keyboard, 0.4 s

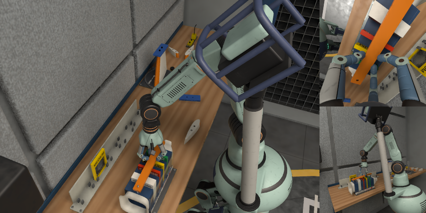R -30 982 741, 1 100 -9, -91 4 40, 30, tips 0 -28 147, 15 12 144, -18 14 145. Base. Camera 1148, 0 69 72, 100 0 0

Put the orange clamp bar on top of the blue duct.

> f6 x15
